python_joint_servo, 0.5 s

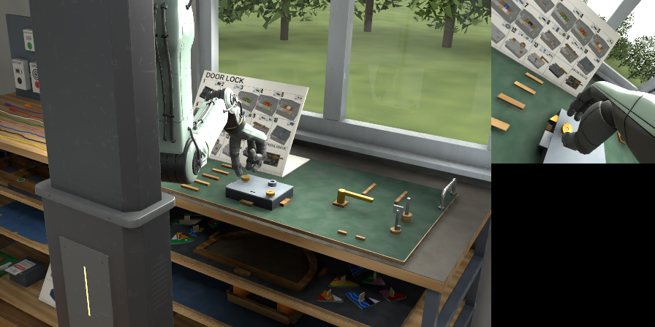R joints -19 -4 106 -17 -69 29, 540 116 87, 1 0 -100, 99 -15 1, 35, tips 19 28 148, 30 82 150, 8 82 150, -13 49 79. Torso joints 824. Base. Camera -799 -758 735, 78 51 -37, 55 -83 1
arm.servo_j([-0.332, -0.063, 1.849, -0.305, -1.208, 0.502])
arm.gripper.move(0.035)
arm.move_thumb(0.019, 0.028, 0.148)
arm.move_index(0.030, 0.082, 0.150)
arm.move_middle(0.008, 0.082, 0.150)
arm.move_ring(-0.013, 0.049, 0.079)
torso.move(0.824)
base.move(0.000, 0.000, 0.000)

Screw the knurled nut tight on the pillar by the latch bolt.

arm.servo_j([-0.287, -0.072, 1.857, -0.208, -1.167, 0.336])
arm.move_thumb(0.019, 0.029, 0.148)
arm.move_index(0.030, 0.084, 0.150)
arm.move_middle(0.008, 0.083, 0.150)
